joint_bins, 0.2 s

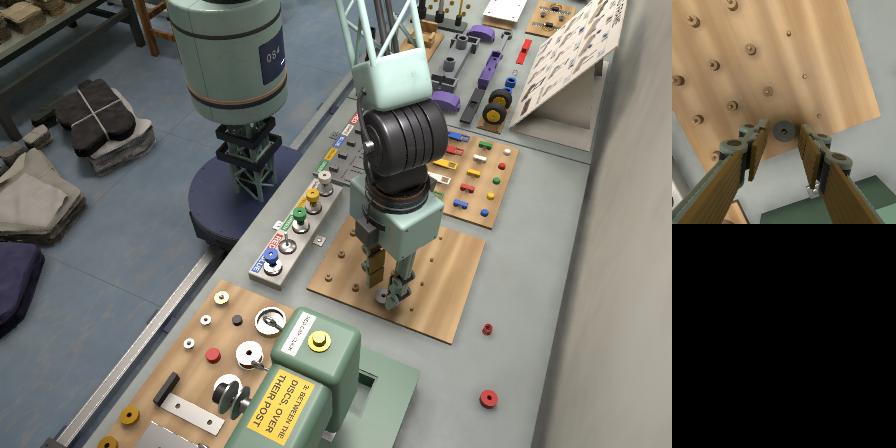R joints 41 54 89 0 37 -102, 683 -573 834, 0 0 -100, 87 -49 0, 42. Torso joints 149. Base. Camera 817 -1062 1590, -27 59 -76, 91 42 0

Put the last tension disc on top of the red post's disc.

128 130 129 128 125 128 61 128 128 128 128
